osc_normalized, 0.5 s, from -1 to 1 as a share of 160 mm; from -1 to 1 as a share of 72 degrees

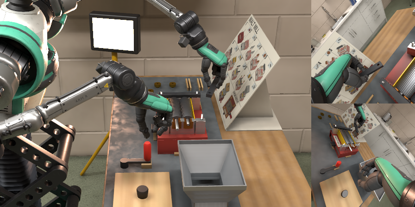R 415 -270 203, 0 0 -100, 82 57 0, 18, tips 15 31 124, 23 63 125, 6 64 125, -10 40 66, -21 39 60. L 627 92 151, -1 1 -100, -94 34 1, 4, tips 15 -34 124, 15 -61 125, 7 -45 63, -10 -42 56, -22 -42 51. Base. Camera 385 -1299 858, 3 87 -49, 100 -4 0

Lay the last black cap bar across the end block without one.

[0.000, 0.000, 0.000, 0.000, 0.000, 0.000, 0.62, 0.000, 0.000, 0.000, 0.000, 0.000, 0.000, 0.000, 0.000, 0.000, 0.000, 0.000, 0.000, 0.000, 0.000, 0.000, -0.129, -0.315, 0.272, -0.004, -0.003, -0.269, 1.00, 0.000, 0.000, 0.000, 0.000, 0.000, 0.000, 0.000, 0.000, 0.000, 0.000, 0.000, 0.000, 0.000, 0.000, 0.000, 0.000, 0.000, 0.000]
